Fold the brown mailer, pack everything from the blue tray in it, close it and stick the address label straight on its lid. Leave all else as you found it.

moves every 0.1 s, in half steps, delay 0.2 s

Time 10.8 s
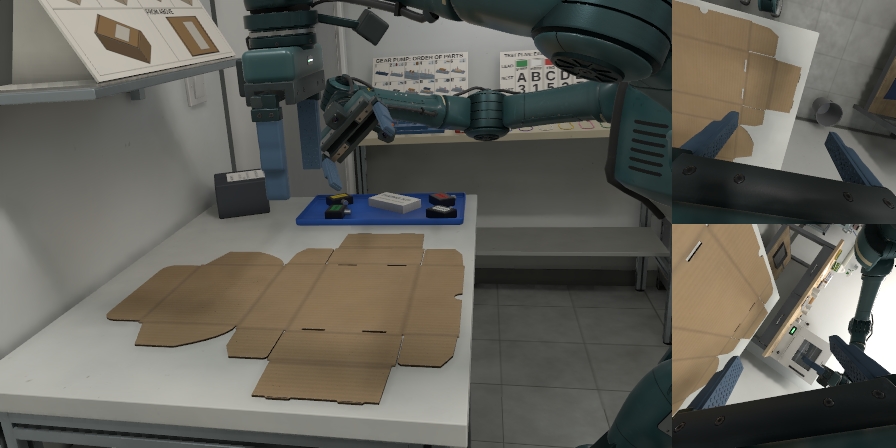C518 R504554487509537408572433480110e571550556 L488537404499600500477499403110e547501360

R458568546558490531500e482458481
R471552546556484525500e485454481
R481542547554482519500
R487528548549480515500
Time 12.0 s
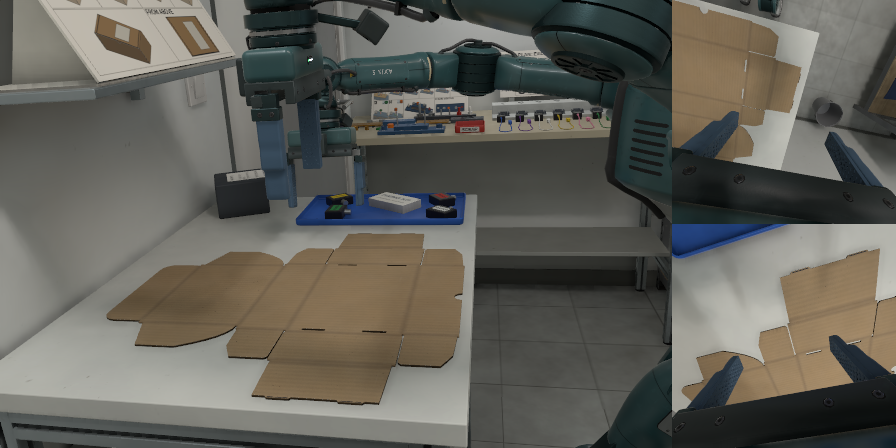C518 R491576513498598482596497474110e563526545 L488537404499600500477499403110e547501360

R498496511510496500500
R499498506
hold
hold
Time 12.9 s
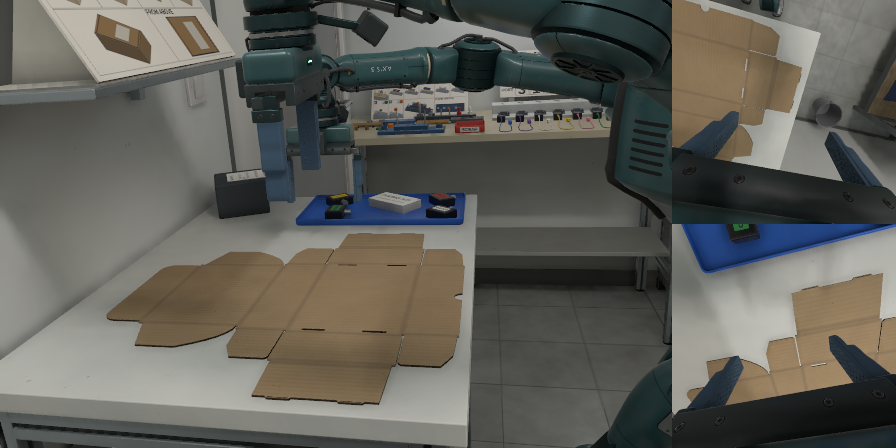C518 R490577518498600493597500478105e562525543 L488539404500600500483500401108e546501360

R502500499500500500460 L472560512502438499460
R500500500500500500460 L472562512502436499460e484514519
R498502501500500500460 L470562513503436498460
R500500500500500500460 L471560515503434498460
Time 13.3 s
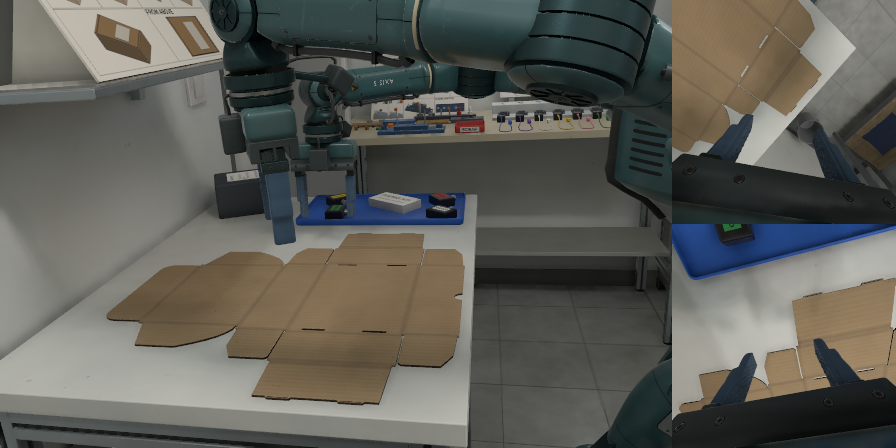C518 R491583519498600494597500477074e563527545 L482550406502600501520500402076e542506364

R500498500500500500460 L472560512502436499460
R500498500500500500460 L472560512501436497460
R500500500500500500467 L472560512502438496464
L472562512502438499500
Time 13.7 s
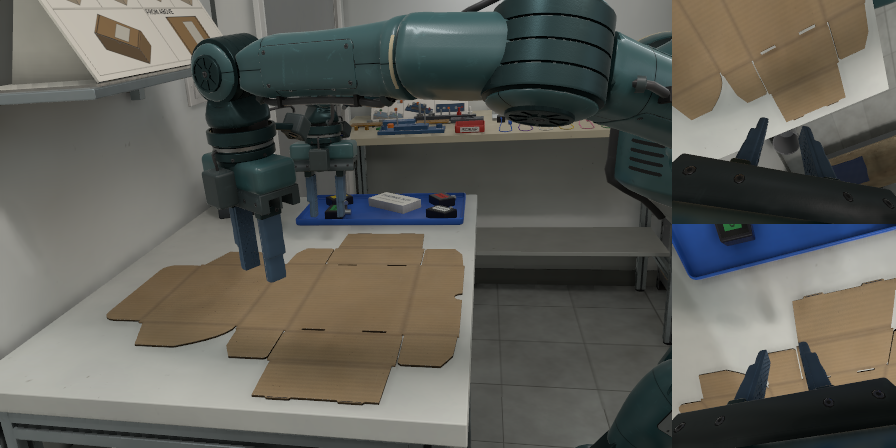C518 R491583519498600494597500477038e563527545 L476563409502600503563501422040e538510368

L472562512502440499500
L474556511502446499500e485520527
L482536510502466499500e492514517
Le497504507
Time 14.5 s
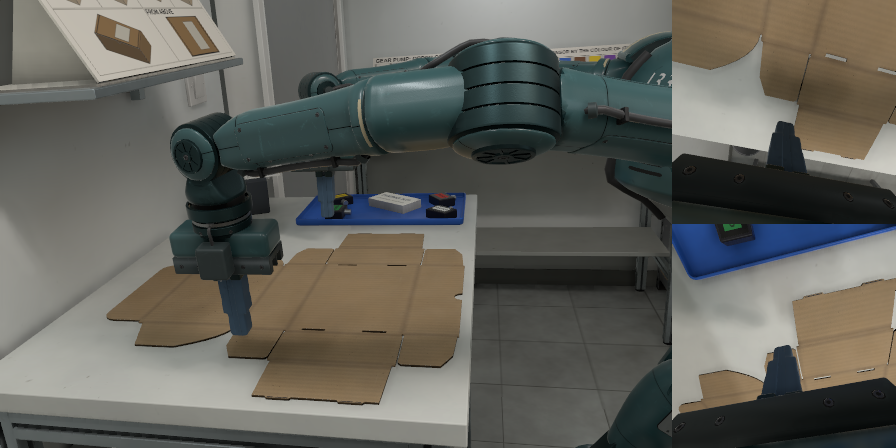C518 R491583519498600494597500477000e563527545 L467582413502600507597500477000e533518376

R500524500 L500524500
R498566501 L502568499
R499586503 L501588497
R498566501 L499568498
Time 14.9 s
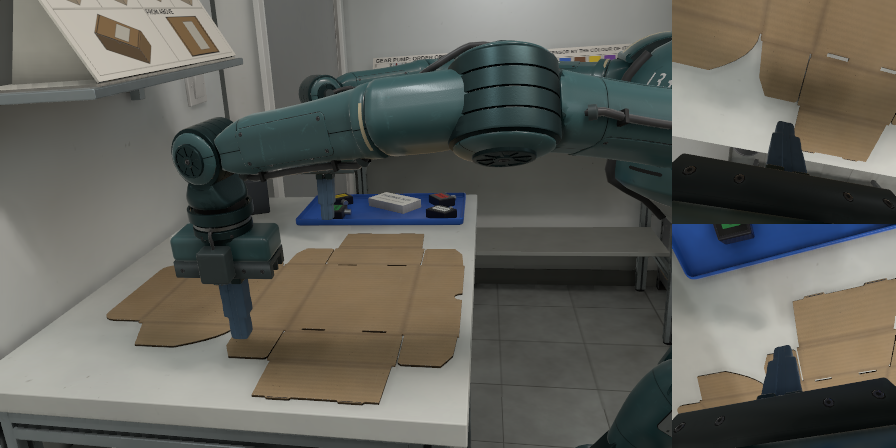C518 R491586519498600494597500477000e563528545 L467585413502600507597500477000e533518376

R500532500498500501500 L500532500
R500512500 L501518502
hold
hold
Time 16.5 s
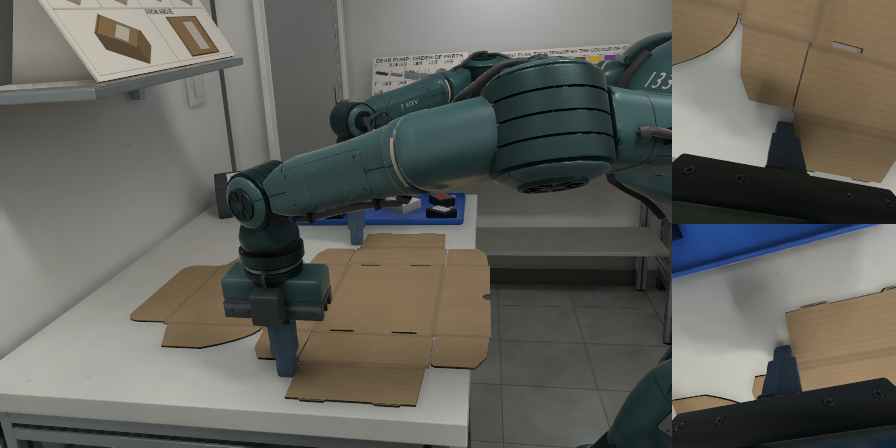C518 R503596517497600493597501477000e569532556 L479595410500600507597501477000e537521363

R502488499 L503488498
R504470495500500500540 L503472505501500497500
R522458473498500508540e515470514 L513466537512498497500
R551464448499500516540 L531478571523498494500
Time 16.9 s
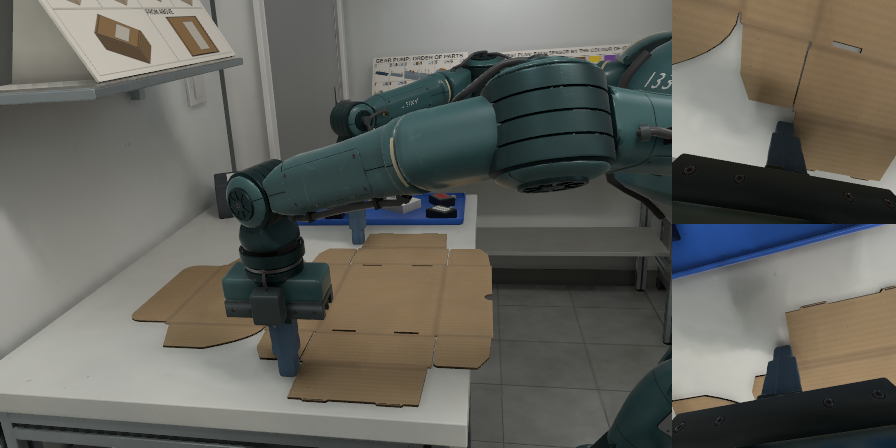C518 R503595516498600493597500477000e569532556 L480594410502600507597500477000e537521362

R565472431498500518532 L542486585527500494500
R567476428499498520500 L544488589530500494500
R567482428502498520500 L544490589530500494500
R564488427504500519500 L543490587530500494500e497506502
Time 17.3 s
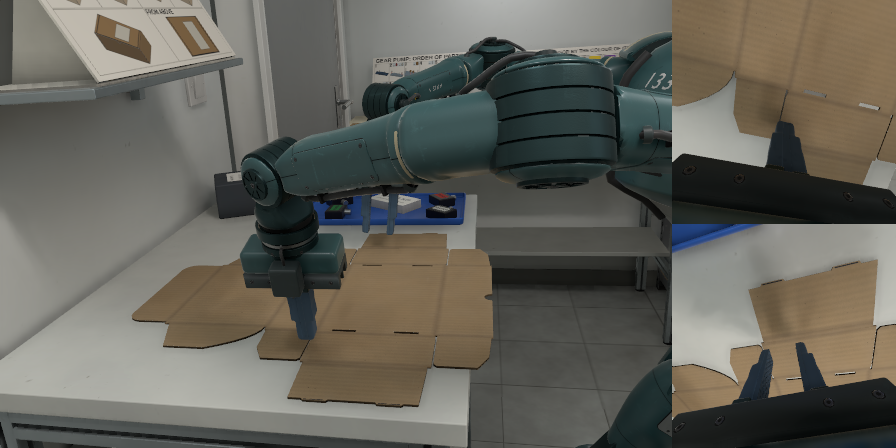C518 R514588505487599493597511477035e574526560 L487589424505597522597500477000e538520362

R563494425504500517500 L543488587529500492500
R561498426504500517500 L543490587529500492500
R561500426507500517500 L544490589529500492500
R560502425508502519500 L541490584529498492500
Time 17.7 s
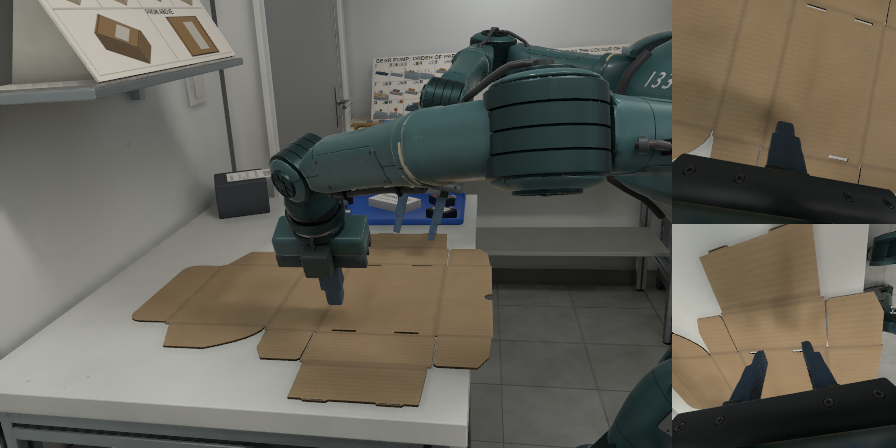C518 R527585489473596496594525479045e574522559 L496587443510590542597500477000e537522362

R558506422511504519500e451474415 L525492553519498496500
R558510422512504518500
R555512421512504518500
R549514427511504516500
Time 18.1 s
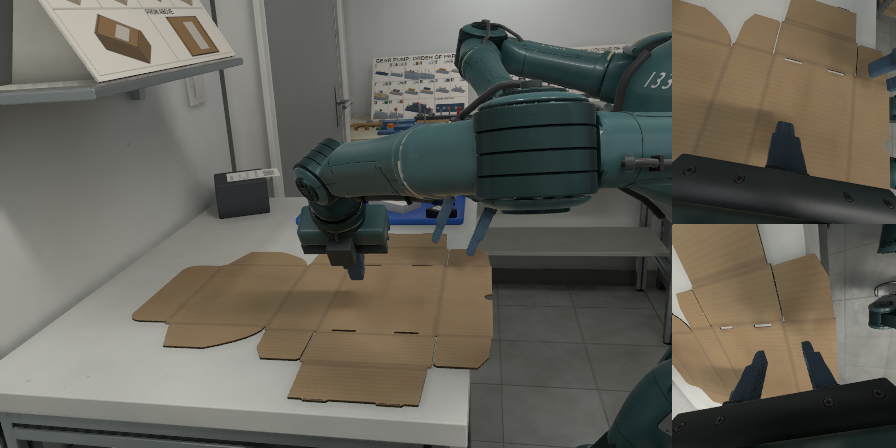C518 R539586473460592503589540480045e566518547 L502585457512582556598500478000e536526364

R532512454508504512500
R513504484
hold
hold
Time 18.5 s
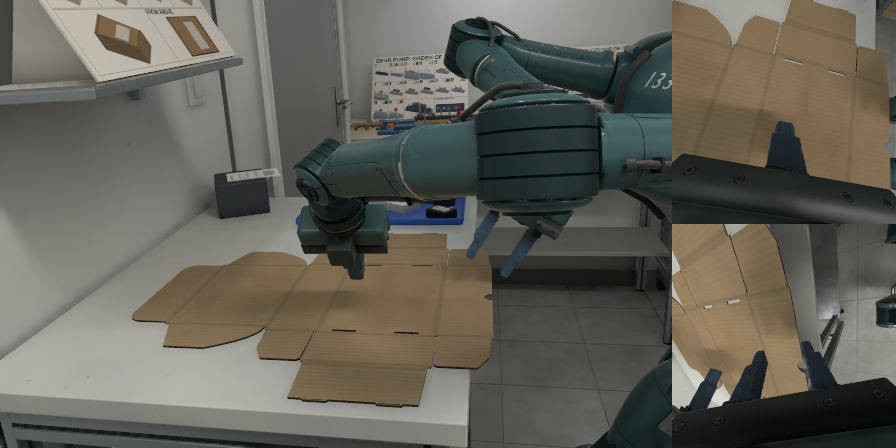C518 R547588461451587511584550481045e558516524 L502585456512582556598500478000e536526364

R497520499 L500522500500502500500
R494538499 L499544498
R490542500 L499550498
R485532503 L500538500e496512505
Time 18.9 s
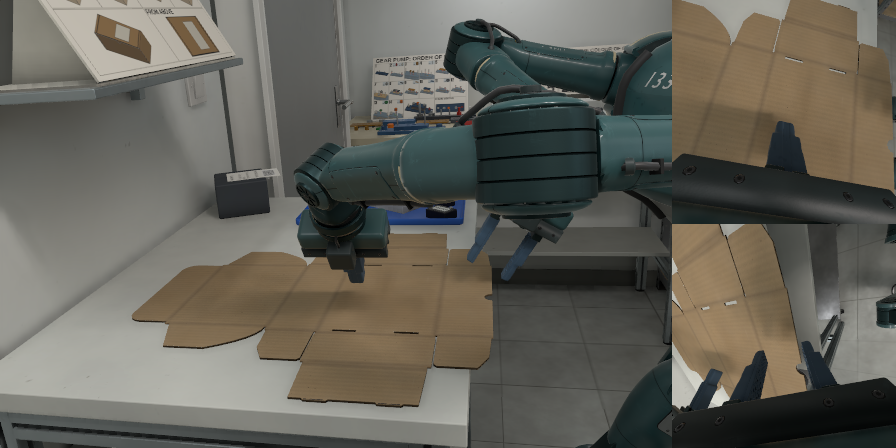C518 R547591461451586511584550481045e557517523 L502588457513582556597500477000e535526364

R482520505 L500522500e498504504
R477506506
R481482504
R485456503
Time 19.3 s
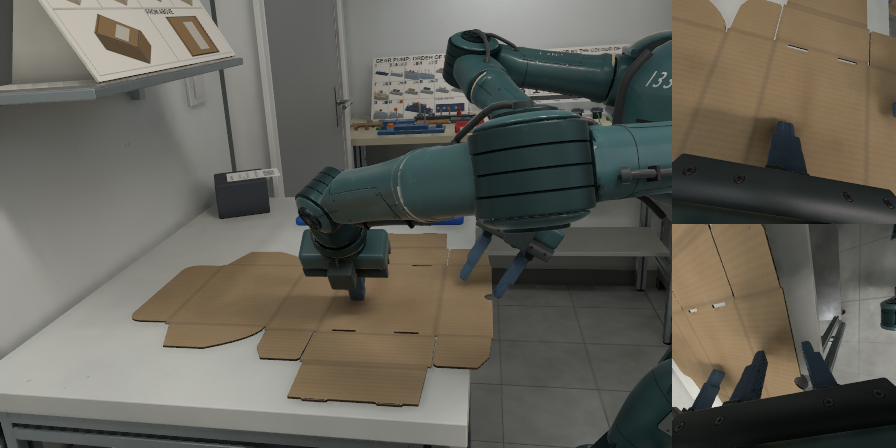C518 R545596461451586511584550481045e556521523 L502593456512582556597501477000e535529365

R481444504
R470446506
R457452508501502502500
R445458511 L507518500
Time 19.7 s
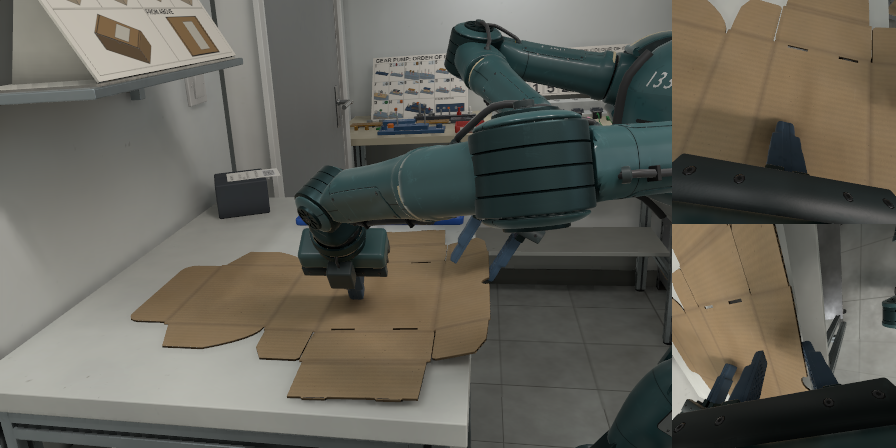C518 R541588462452587511585549481046e558517526 L502593457512581557597501478000e535529364

R436466513
R433476512
R434490514
R431504516e501504509
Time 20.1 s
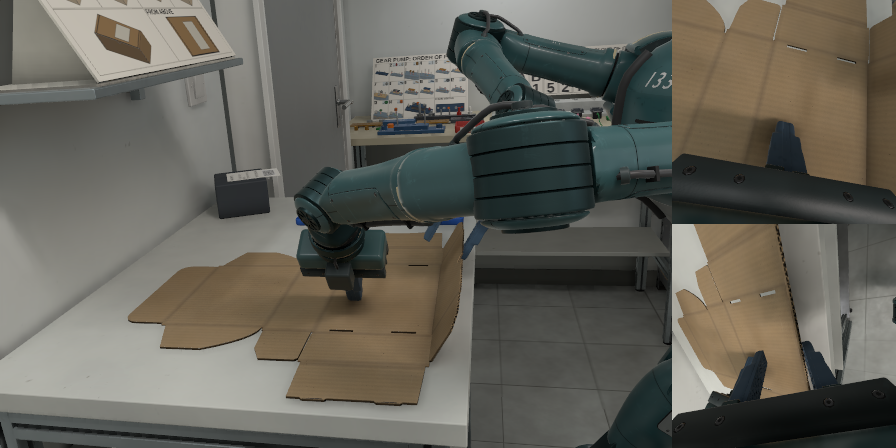C518 R532580465452587511585549480046e560513530 L501593457511582557598502478000e535529365

R435522515
R443532512
R464526508
R489510502
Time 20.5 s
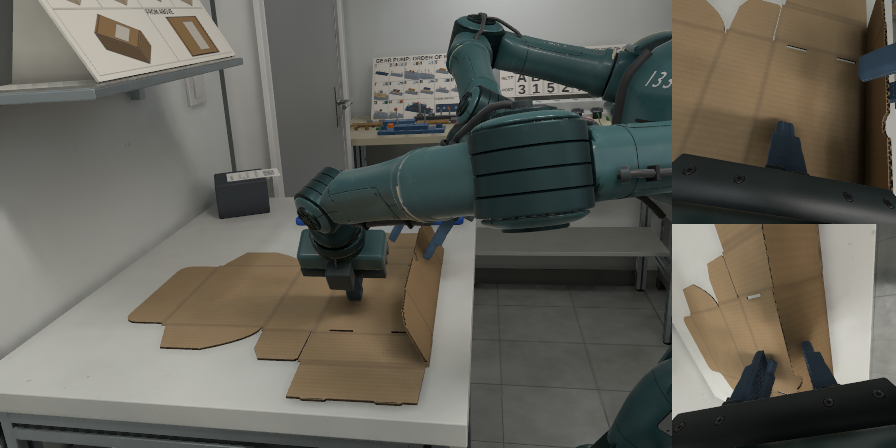C518 R519582467452587511585550480045e560514532 L501593457511582557598502478000e535529365

R511490498
R528478495
R534480493499500498500
R533490495495498496495
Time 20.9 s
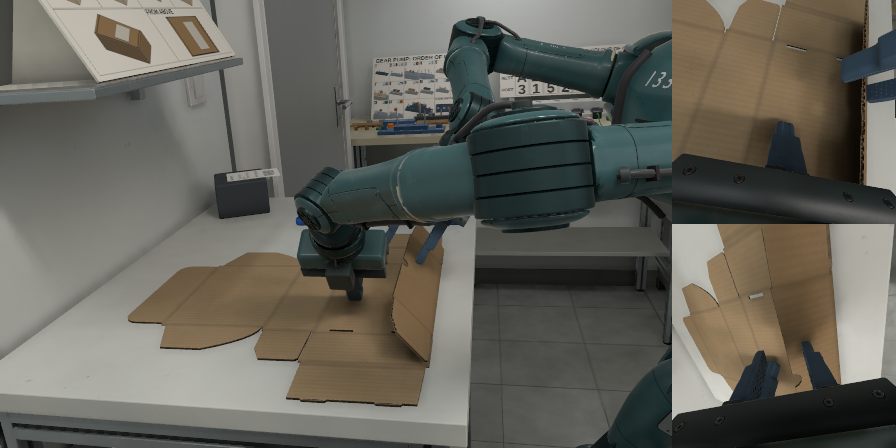C518 R518583468452587511585550480045e560516532 L501593457511582557598502478000e535529364

R529498497490498490500
R528502498484496484497
R525506497480494478500
R523510499476494473497
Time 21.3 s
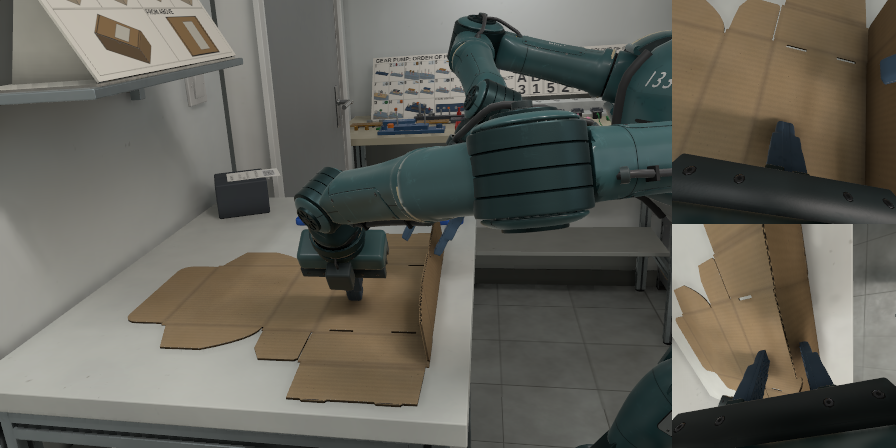C518 R525580466456590507587544479037e561514534 L501593457511581557598502478000e535529364

R522512500477494474500
R519512499480494478496
R516514499484496484500
R514514500492498491492
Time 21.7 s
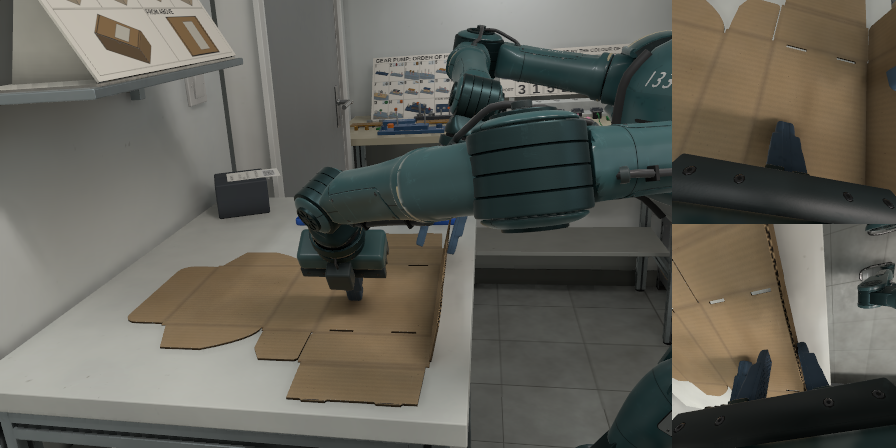C518 R530582466472596490594525477031e563520543 L501593457511582557598502478000e535529364

R513520501498498504500
R509524503501498516492
R506530505505500525500
R505530507508500529500
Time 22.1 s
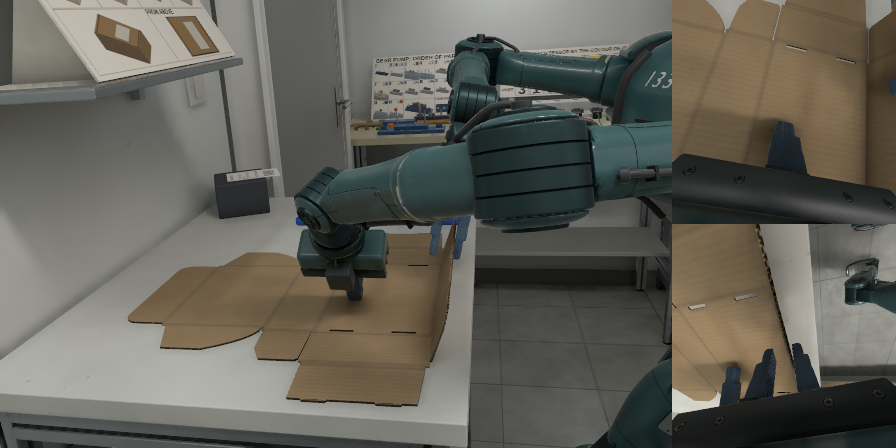C518 R533585466476596484595520478022e564524547 L501593457511582557598502478000e535529364

R504518502505500521500e497496492
hold
hold
R500500500500500500486
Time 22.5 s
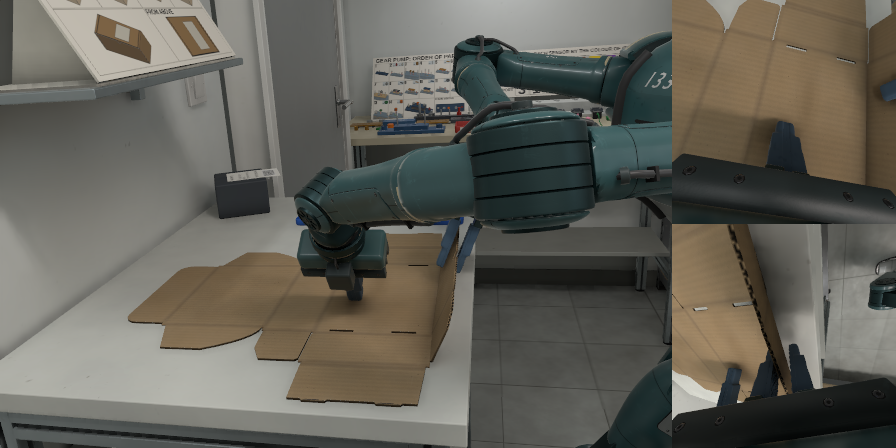C518 R534591467460591488591537479014e564524546 L501593457511582557598502478000e535529364

hold
hold
R503504501501500497500
hold
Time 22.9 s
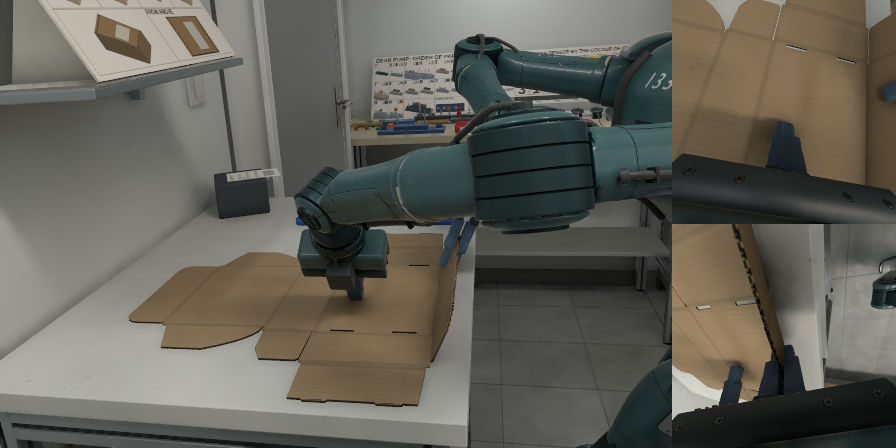C518 R534590467458590488590539479003e564524546 L501593457512582557597501478000e535529364

hold
L504492499
L502470496498496494540
L484454487497472475500
L466454472494446453500
L456462465495432443500e503482498
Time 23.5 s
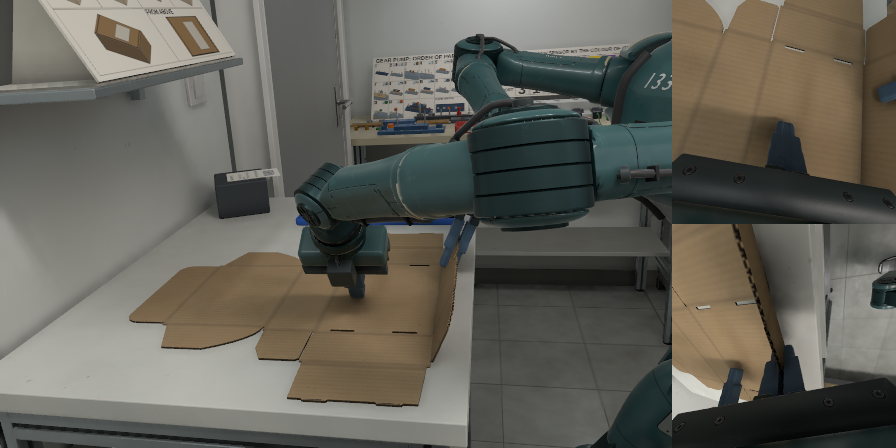C518 R534590467459590488590538479003e564524546 L502591456513582556598499479000e535528364

L458468463495430443500
L461472461495434443500
L464476462495440447500
L464482459494444453500
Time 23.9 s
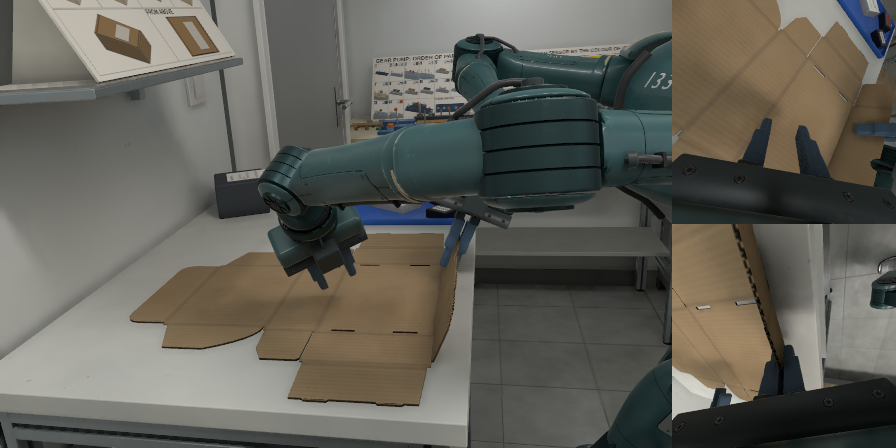C518 R534590467459590488590538479003e564524546 L495583451517579559593468516032e536525363

L467486459496450459500
L467488459497456463500
L471492462497462468500
L474494459495468472500
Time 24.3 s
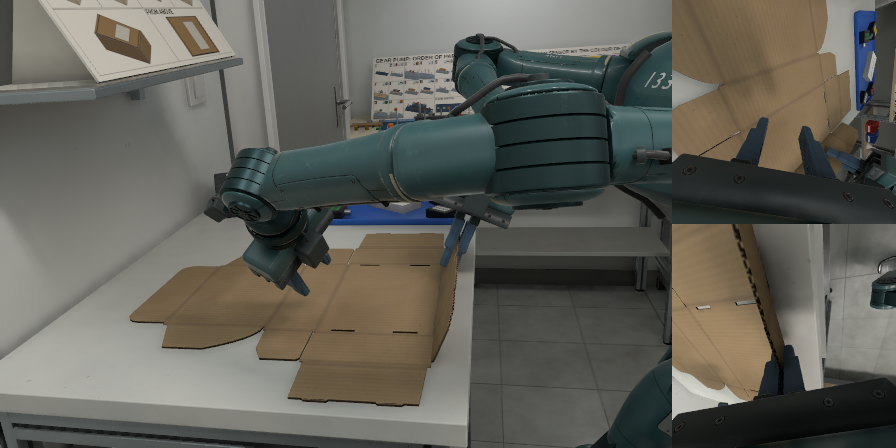C518 R534590467459590488590538479003e564524546 L488578442518574564560440552040e537524362

R500504500499500498500 L476496458497472478500
R501500502494500499500 L478498457499478484500
R501498502491500501500 L482500456498484487500e504496495
R502496503487500502500 L485502457499492491500
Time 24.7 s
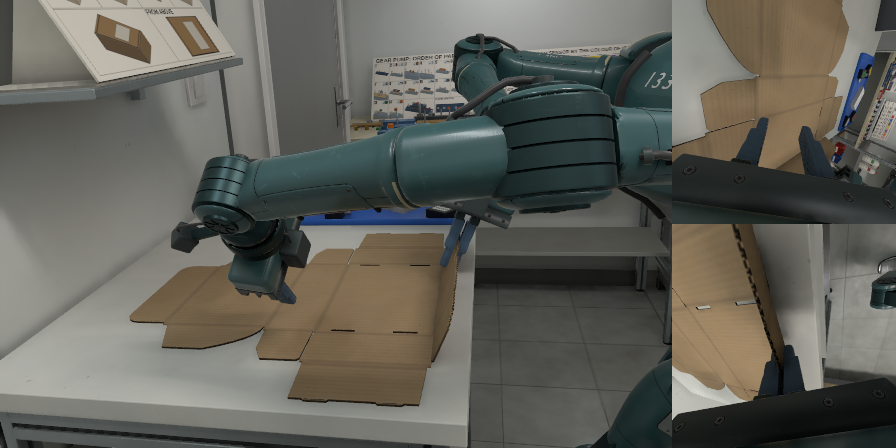C518 R534590467459590488590538479003e564524546 L482577434517572567530431566040e537525360

R502494503487500502500 L486508459499496496500
R501494502485500503500 L487538456
R501494502487500502500 L489560459
R500496500488500501500 L495548475
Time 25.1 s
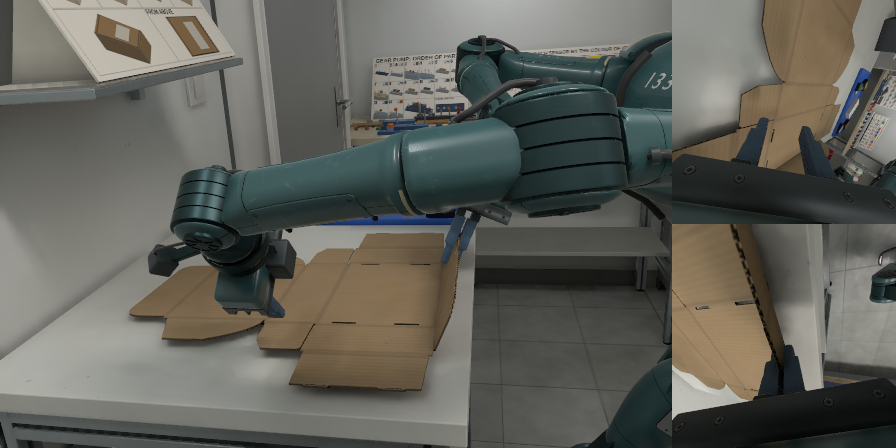C518 R535589468458589482590538477003e566525550 L478577423516571569516429569040e538525359

R500500500 L499518491
hold
hold
hold
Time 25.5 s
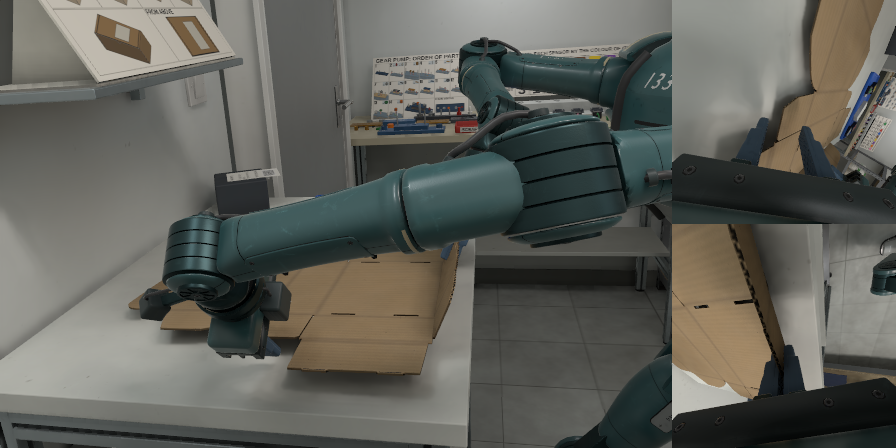C518 R534588468457587478589538475003e568526553 L476585418516571569516429569040e538530359

R504502499 L504500499 B502500500
R512502497 L512500497 B505500500
R518502495 L517500496 B509500500
R521504495 L519502496 B511500500
R521502495 L519500496 B511500500
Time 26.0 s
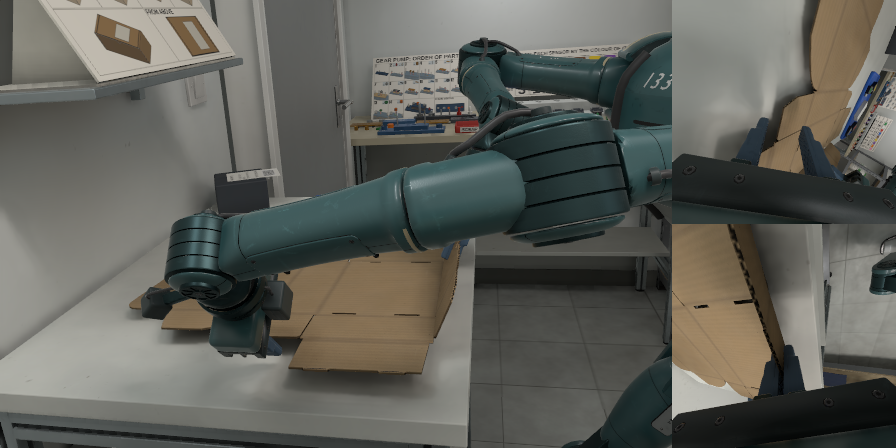C518 R535588468457587477589538475003e567526553 L477585418516571569516429569040e538529358

R517502496 L517500496 B509500500
R509502496 L511500498 B506500500
R503502498
hold
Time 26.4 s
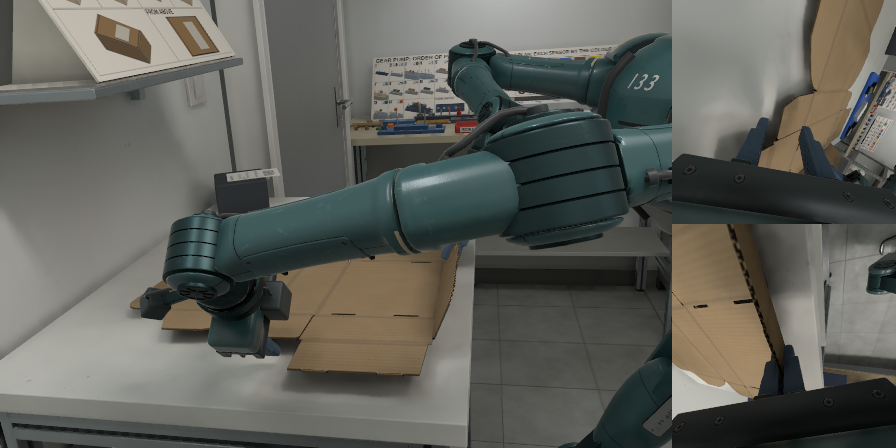C518 R535588468457587477589538475003e563526554 L476585418516571569516429569040e536529355

hold
R500500500500500500500 L506512515
L508522533
L508510543501502497500
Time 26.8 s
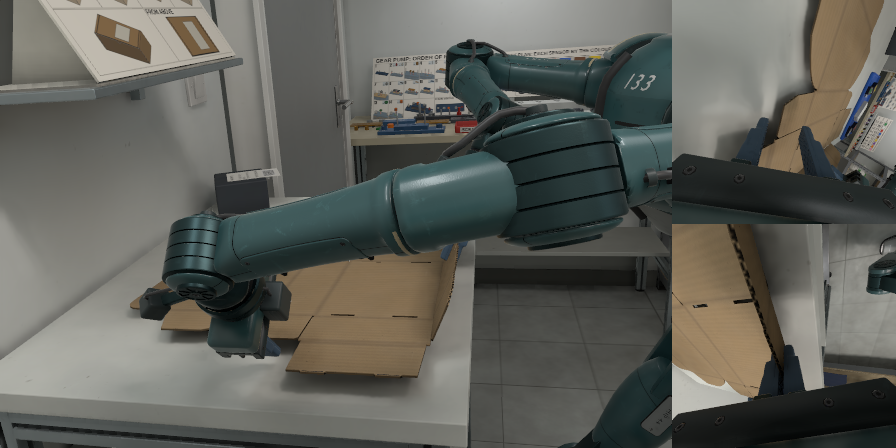C518 R534588468457587477589538475003e562526554 L476585418516571569516429569040e536529354

L501490543498508494493
R500502500504500499500 L489476537493514486500
R499504496509500499500 L481476535488522479485
R499506496511498498500 L482488530489520481500
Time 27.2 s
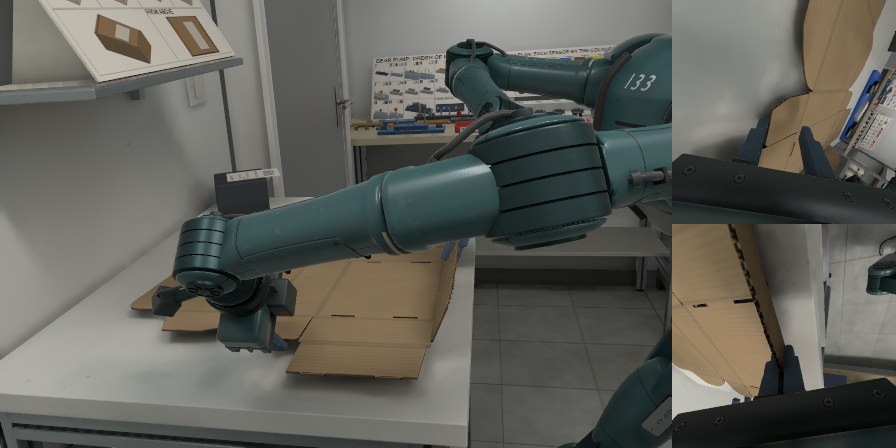C518 R535588468457588478589537475003e562526553 L477587425519571568516429569036e533529358

R501506497512496497500 L491508526491518484487
R502506496512496497500 L498530518494514487500
R501506494511496498500 L499546516497512488500
R501506497508498497500 L500536510
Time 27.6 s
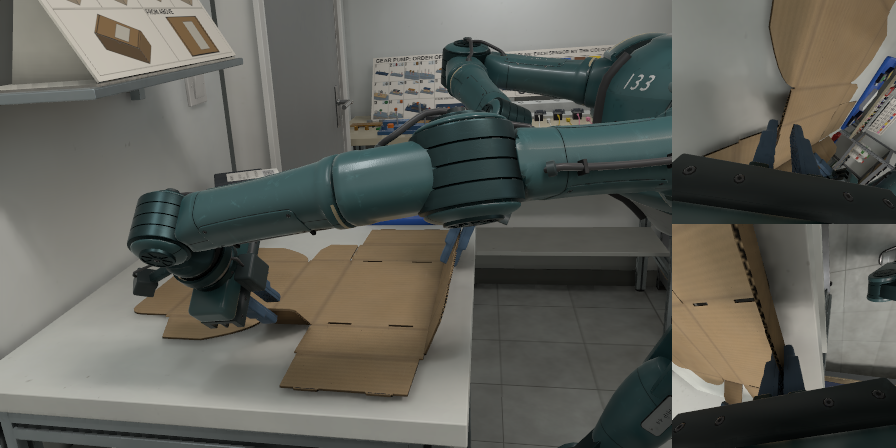C518 R534589468458589484589538476003e559525549 L474584431536572560517432572017e525532378

L501516504
hold
L500500500500500500488
R501502502
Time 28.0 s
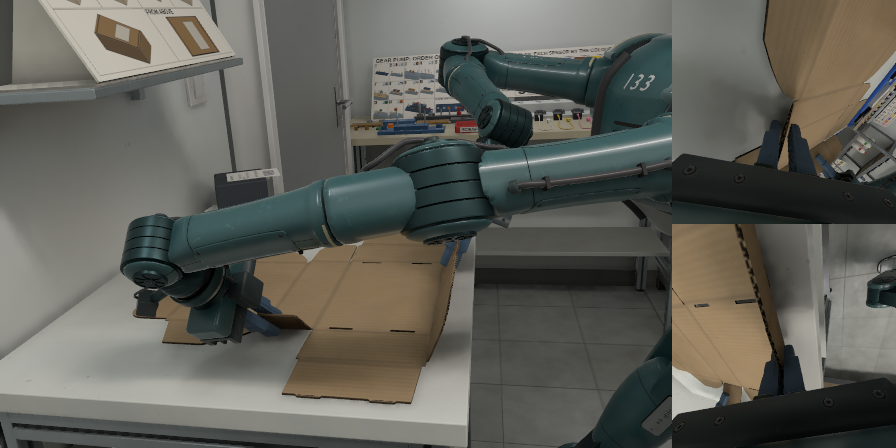C518 R534590467459590488590538478003e558524546 L474591434545570555517433572012e522539389

L500500500
hold
hold
hold
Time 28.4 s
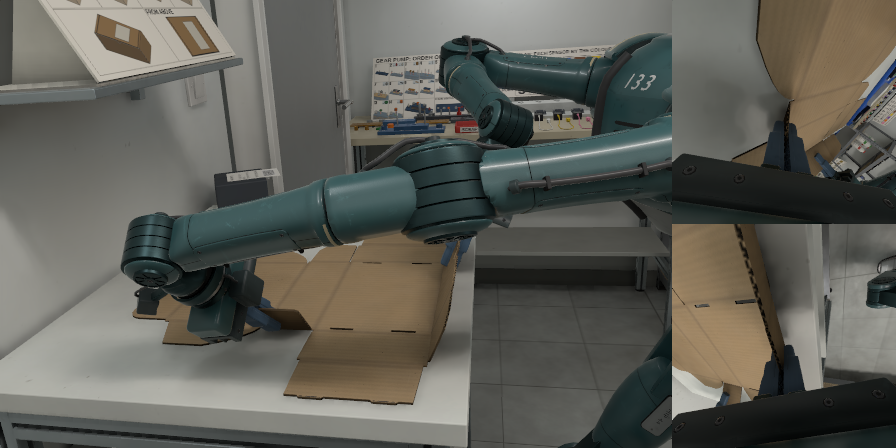C518 R534590467459590488590538479003e558524546 L474591434545570556517432572003e522539389

L501500494505500514500
L503494493514500527500
L504490492519500535500
L505488494526502541500
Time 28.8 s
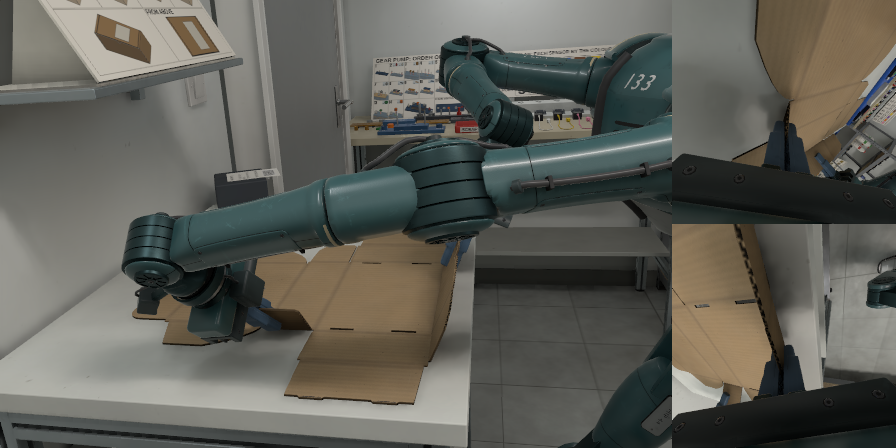C518 R534590467459590488590538479003e558524546 L474591434544570556518432571002e523537385

L507486493530504550500e540486400
L509486492533508555500e548496404
L512486492533510555500e545506421
L512488492533514555500
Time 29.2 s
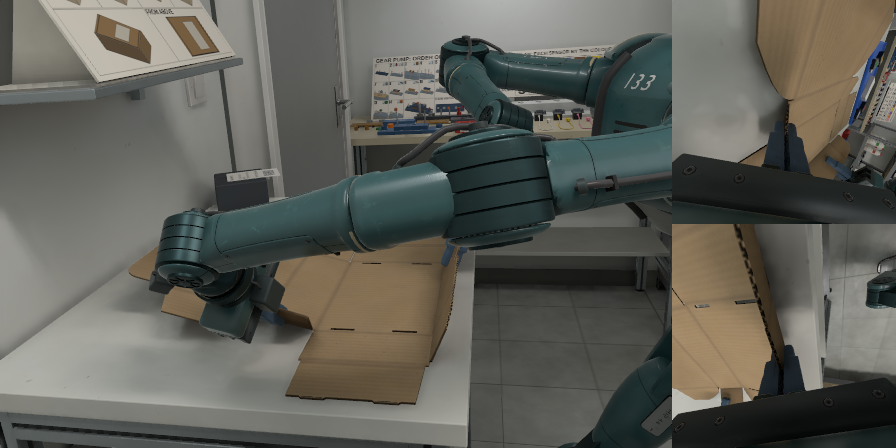C518 R534590467459590488590538479003e558524546 L476588433524568569540428557002e530532365

L513488491533518555500
L513490491532520553500
L514494493529524553500
L514496493526528552500
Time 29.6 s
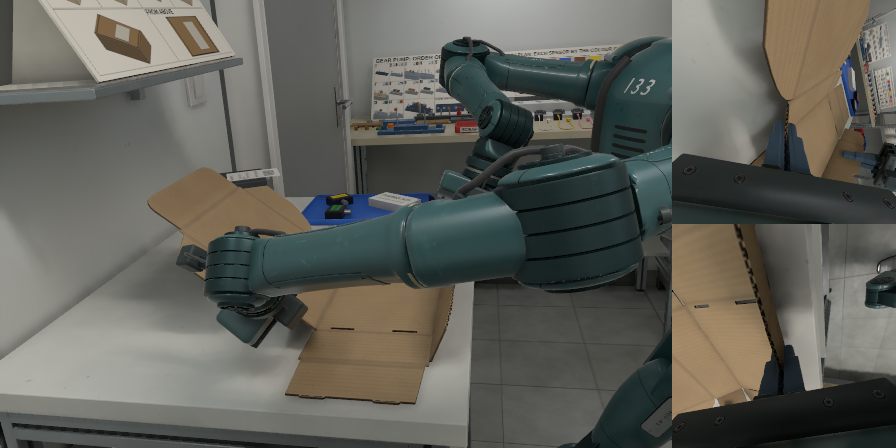C518 R535590467459590488590538479003e558524547 L479585432508556583570438536003e539536350

L514498493523532552500
L514500493520536550500
L515500494516536552500
L514500495516536552500
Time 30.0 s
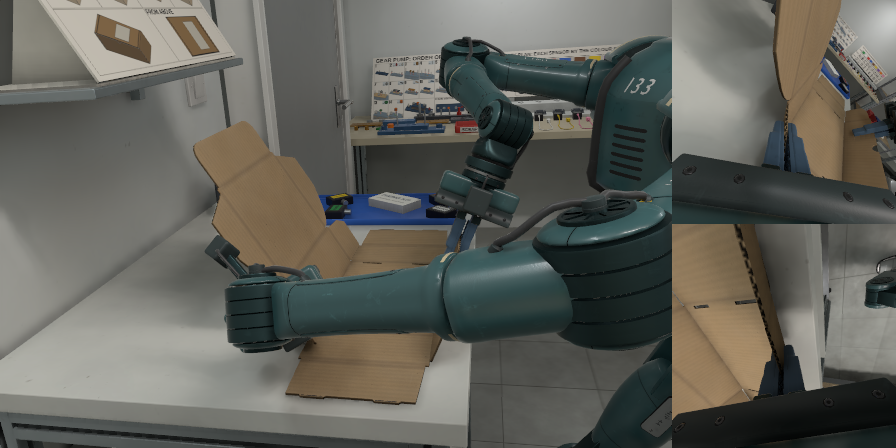C518 R535590467459591488590538479003e558524547 L482583430507539592592462509003e543543345

L514500495516534552500e494510512
L517502496514528556500
L519504496511522558500
L521508495509518562500
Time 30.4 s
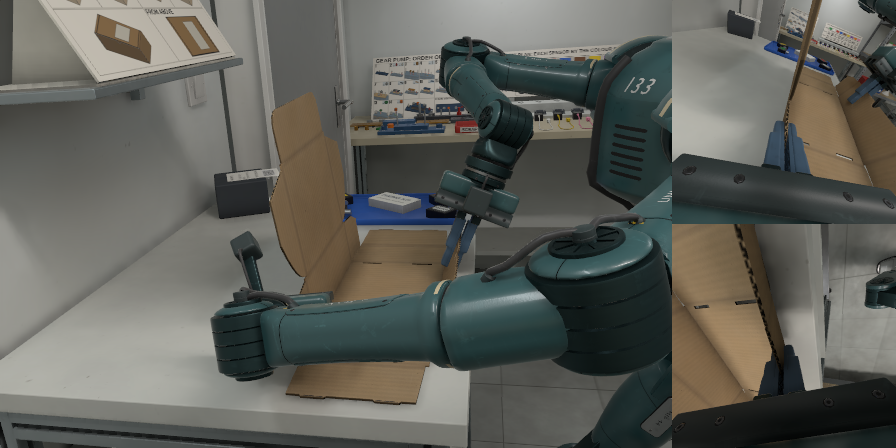C518 R535590467459591488590538479003e558524546 L485583429517531594599492485002e542548347

L521506495507514560500
L515504497503508544500
hold
L494500502497498488500
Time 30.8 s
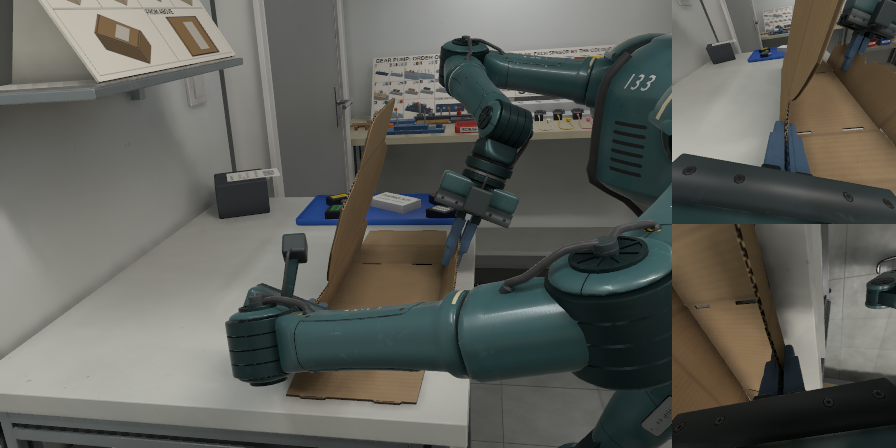C518 R535590467459591488590538479003e558524546 L489584428518531593590534472002e546549344

L485498503494492463500
L482496505493486451500
L480496506492484450500
L482498505490482451500e485486513
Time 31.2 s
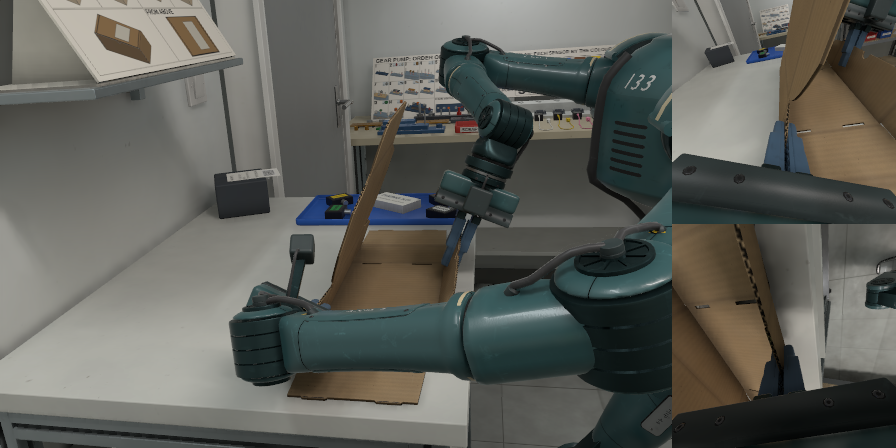C518 R535590467459591488590538479003e558524546 L489584428518531593589535471002e545549344

L482498505489482452500
L482500505487480453500
L483502504486480454540
L488500503490486471540
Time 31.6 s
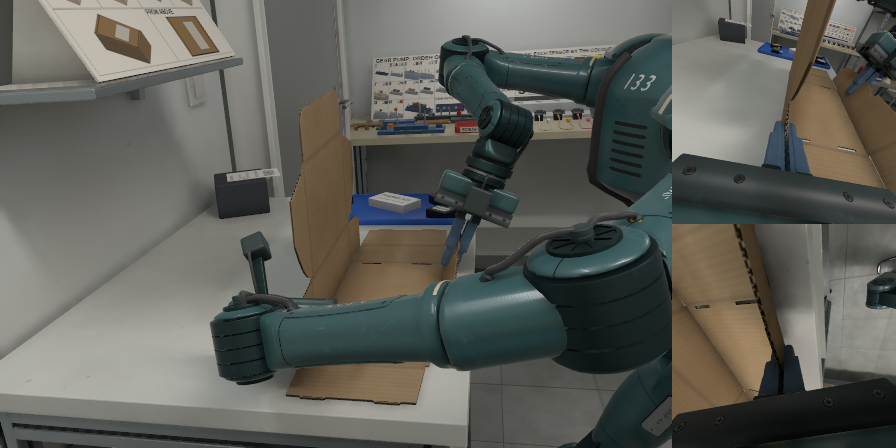C518 R534590467459591489590538479003e558524546 L485583429519530593598498481002e542547348

L494500502495494489540
L500500500499498498532
hold
hold
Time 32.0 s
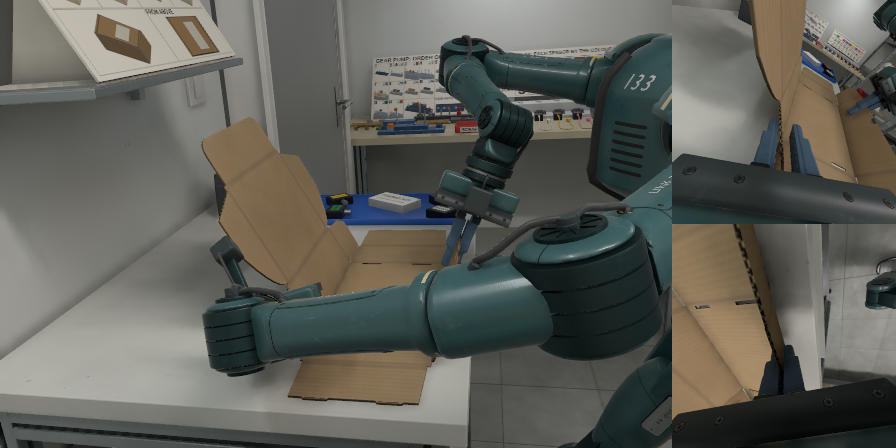C518 R535590467459591488590538479003e558524546 L483583430517533593596474492021e540546349

hold
hold
hold
hold
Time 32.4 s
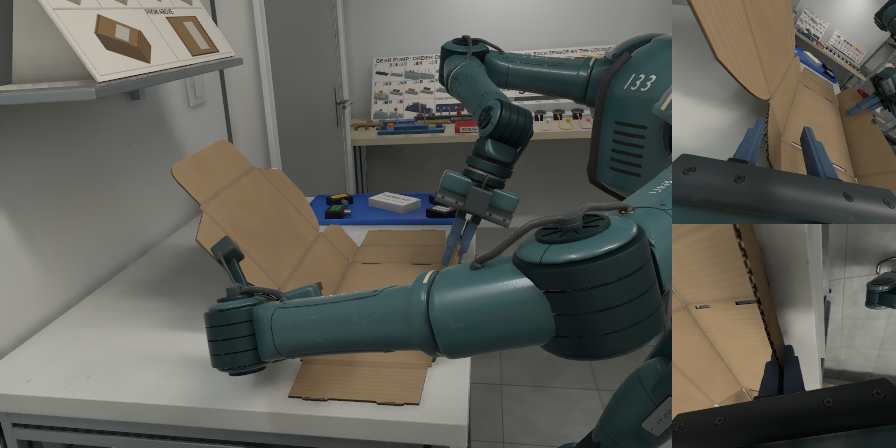C518 R535590467459591488590538479003e558524546 L483583430516533593596474492044e540546349

L502502518
L508502536
L510504546
L511504544501502502500
L509502528503504508500
L508498509505508514484
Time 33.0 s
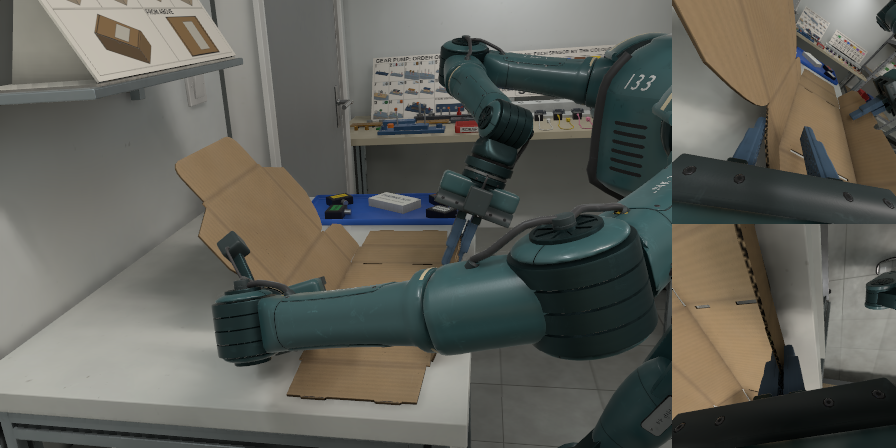C518 R535590467460591489590537479003e558524546 L484584435516533593596474492044e540547350

L512498499506512520500
L512498497507514524473
L512498497508514526500
L512498497507514524500
